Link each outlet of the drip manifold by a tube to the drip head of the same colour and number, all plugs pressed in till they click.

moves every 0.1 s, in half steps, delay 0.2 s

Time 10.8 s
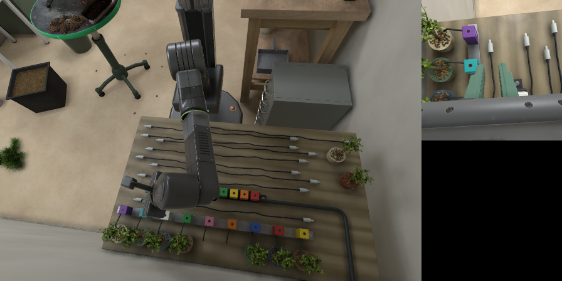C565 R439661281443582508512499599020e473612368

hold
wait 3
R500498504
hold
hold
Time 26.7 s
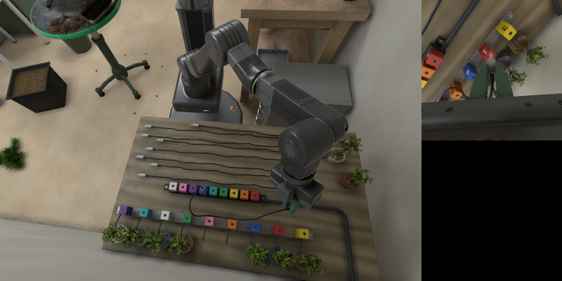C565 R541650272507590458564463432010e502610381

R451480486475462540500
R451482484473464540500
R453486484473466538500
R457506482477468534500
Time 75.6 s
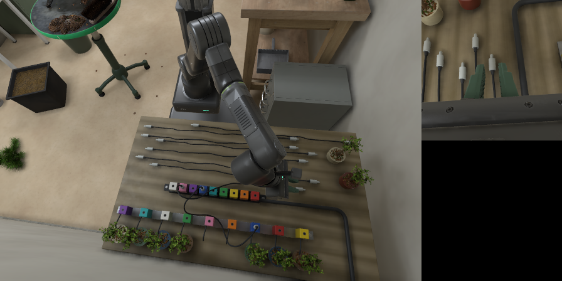C565 R557676291570571493490501401019e490605381

R500514502
hold
R498500502
hold
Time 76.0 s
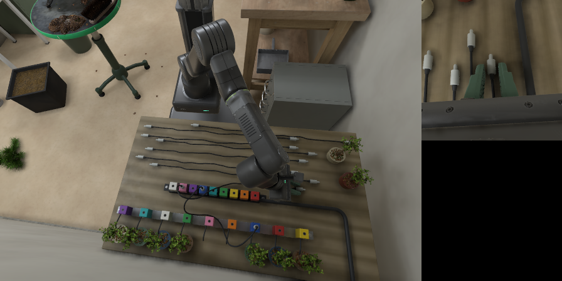C565 R560683291571571493490500401020e492607379

R498500502500500500480
hold
hold
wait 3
R498496502
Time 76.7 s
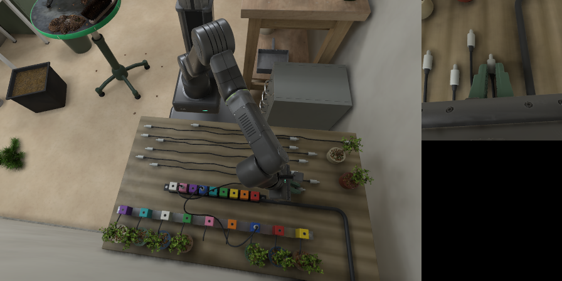C565 R560683291571570493490500401010e492607379

R498476502500498502500
R498452502496494506500
R498430504485484517500
R500420502476474528500
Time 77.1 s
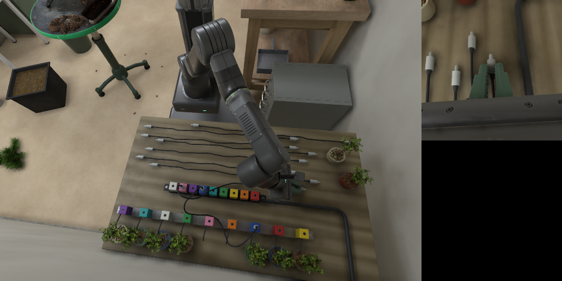C565 R560680291570571493491500400010e492607379

R498422502471468536500
R492430499471468538500
R478438496471468538500
R463446491469466537500
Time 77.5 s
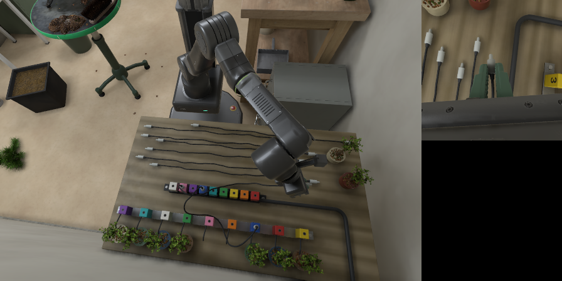C565 R559664291554584492513482402010e494606383

R441456483469466537500
R424464477469466537500
R410474474469466537500
R400480471469466537500
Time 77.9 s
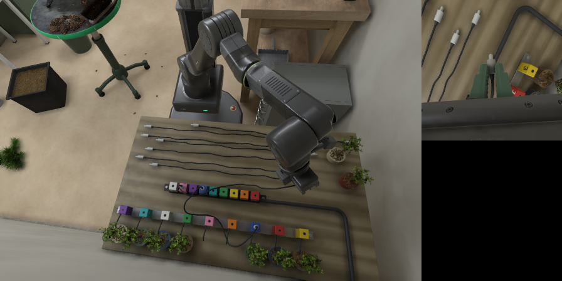C565 R550654288532593482543469415010e497605385

R396480469469468537500
R394480469471468538500
R396480471469466537500
R396480469469466537500
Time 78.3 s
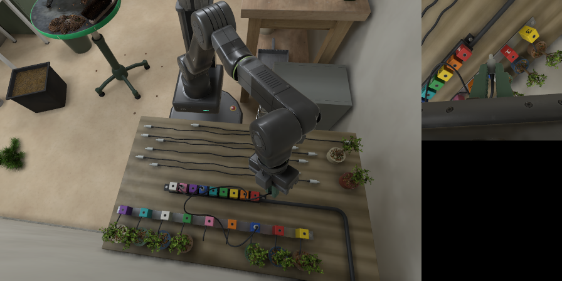C565 R531650282514594468568467435010e492602388

R396480469469466537500
R396482469469468537500
R396484469469468537500
R402494470469468535500
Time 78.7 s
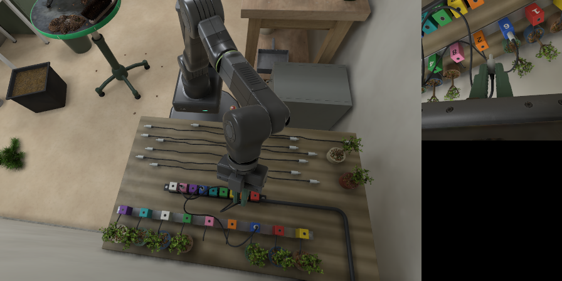C565 R509646275499586450590479462010e485596394

R426526472478476526500
R456556476487486517500
R480572480
R493570487
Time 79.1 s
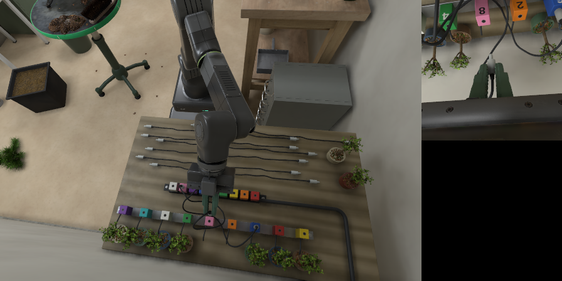C565 R489646268493573432599497486010e478593398

R498554496
R500536502
R500516504
hold
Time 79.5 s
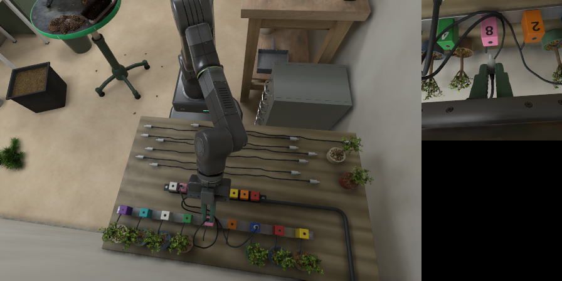C565 R486662265492571430599500488010e478595394

hold
hold
R498508500
R498516500
R500518500
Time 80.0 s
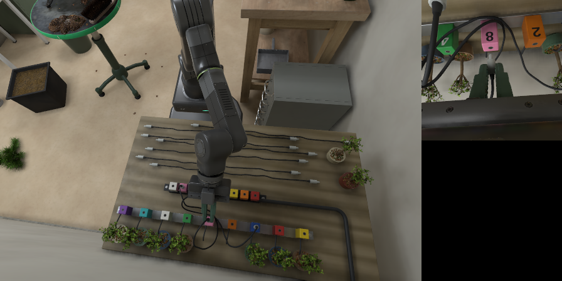C565 R486663265492571430599500488010e478595393

R500514502
R500514500
R498520500500500500500
R498526500
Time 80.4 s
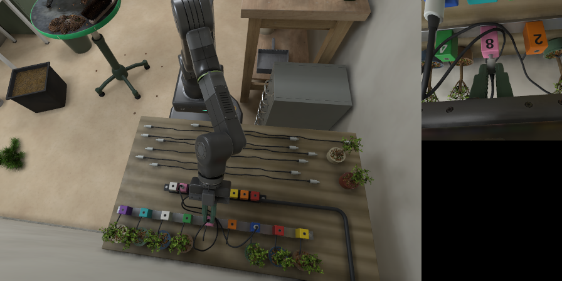C565 R486667265492571430599500488010e478596392

R498532500
R498540498
R498544498
R498542496
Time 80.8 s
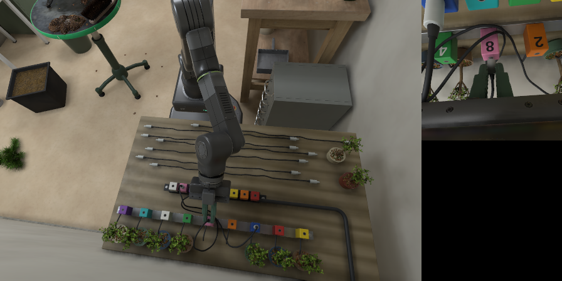C565 R486668265492569428599500489011e478596392

R498540496
hold
R498538496
R498526498
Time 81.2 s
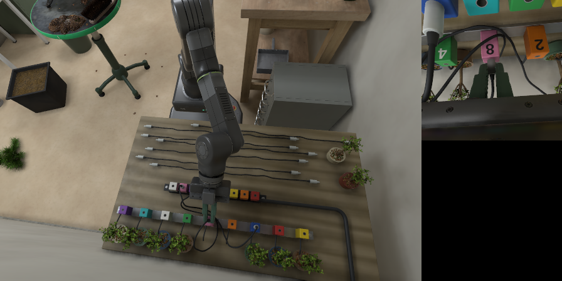C565 R486669265492568427599500489011e478596391

R498512498
R498502500
R498492500
R498490500
hold
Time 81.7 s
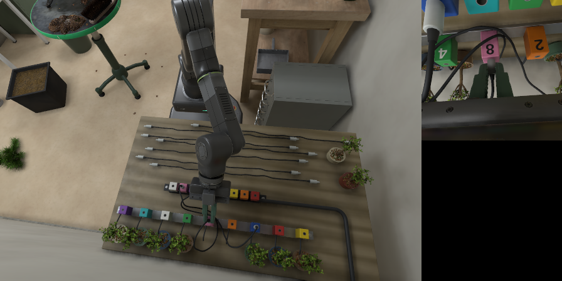C565 R486669265492570429599500488011e478597391

hold
R498494500498500500510
R498496500498500500509
R498498500
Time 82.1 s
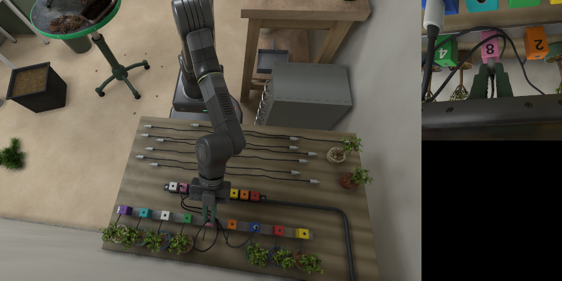C565 R486669265492572431599500488011e479597391

R498502502
R500500502
R500492504
R502478518
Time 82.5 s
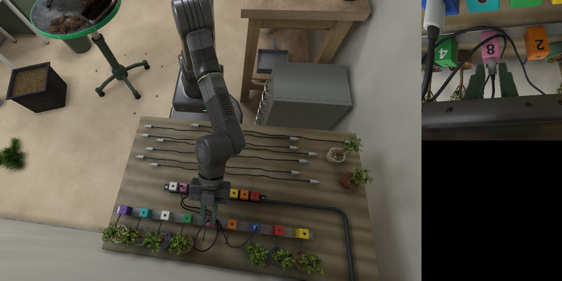C565 R486669265492571430599500488020e478597391

R503460538
R505440561
R508426575
R515420584502504496500
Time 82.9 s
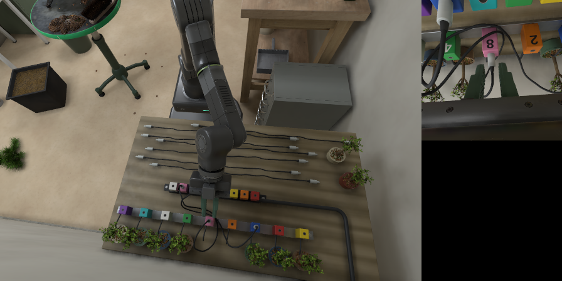C565 R487663270492571430599500488020e478594396

R523424582509510489500
R542446568520520478500
R558470549527530466500
R564492531531534463500
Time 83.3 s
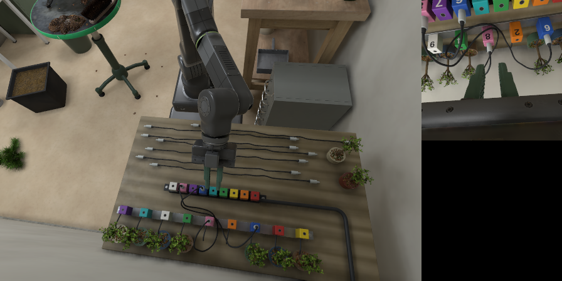C565 R490648285492573432599496485020e474588413

R565504520533536461500
R563510513533536461500
R561514511531534461500
R561512511531534461500
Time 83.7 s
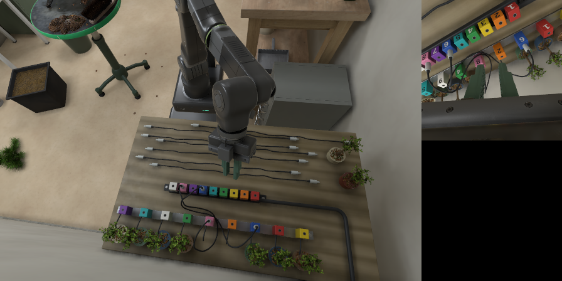C565 R503645293499587450588477459020e478589410

R561512511531534461500
R561512511531534461500
R559512511529534460500
R559512511529534460500
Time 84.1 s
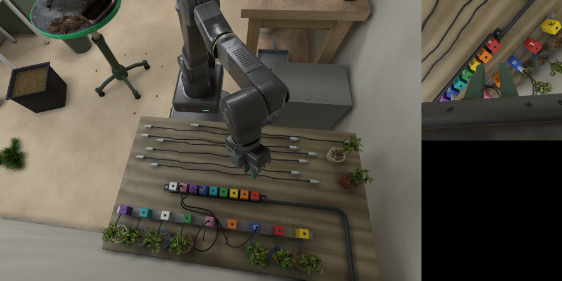C565 R519648295518594472562467429020e482592402

R559512511531534461500
R559510511531536461500
R559512511531536461500
R559510513529534460500
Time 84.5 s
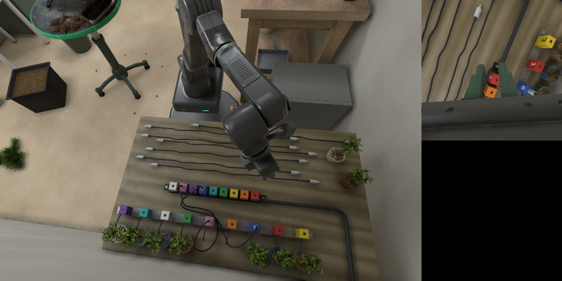C565 R531651297538591485535471411020e484595396

R559512511529532460500
R561520511527530464500
R560528507525528470500
R546530506514516481500
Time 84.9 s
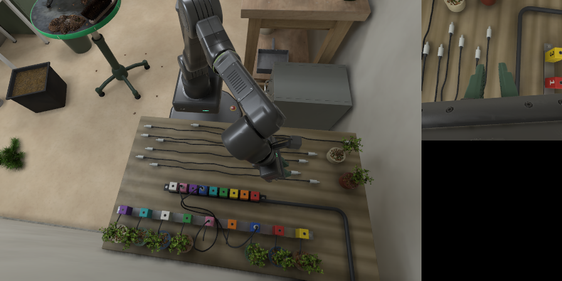C565 R546654299563578492500490401020e484596394

R526526502505506492500
R510514501
R502504502
hold
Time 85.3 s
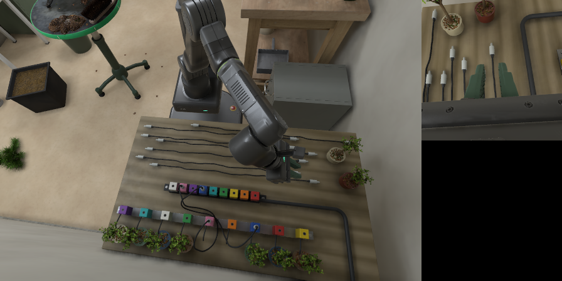C565 R555661299570571492489500401020e486598392

hold
hold
hold
R496498502
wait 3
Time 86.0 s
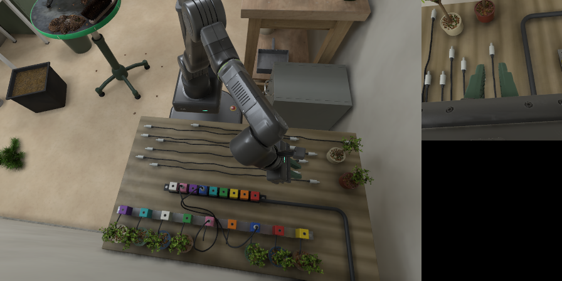C565 R555661299570571492489500401020e486598392

R518514502
R540534499
R563556495
R571564494
R561566495500502498500
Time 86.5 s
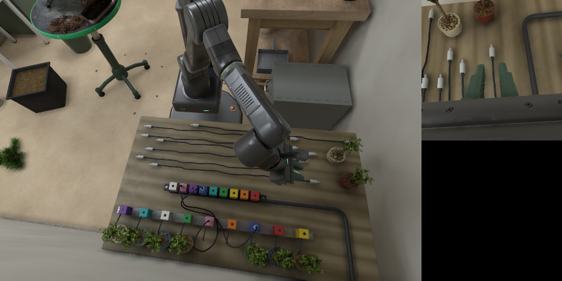C565 R559665299570571492489500401020e488599390

R540556497
R518542502
R504528502
R500514502
